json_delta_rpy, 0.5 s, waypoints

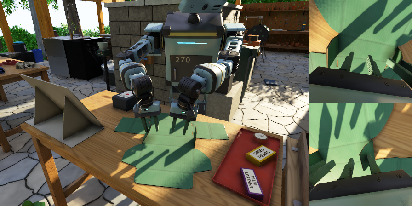R 636 -154 59, -1 17 -98, 6 -98 -17, 40. L 630 -33 56, 1 -17 -99, 5 -98 17, 40. Base. Camera 1334 -2 511, -89 -18 -42, -19 98 -1

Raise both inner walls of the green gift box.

{"right": {"position": {"x": 0.4, "y": -31.3, "z": 42.8}, "rotation": {"roll": 0.0, "pitch": 0.2, "yaw": 0.1}}, "left": {"position": {"x": -1.1, "y": 8.6, "z": 50.0}, "rotation": {"roll": -0.3, "pitch": 0.1, "yaw": 0.0}}, "base": {"forward": -0.2, "left": 0.3, "turn_left": 0.0}}
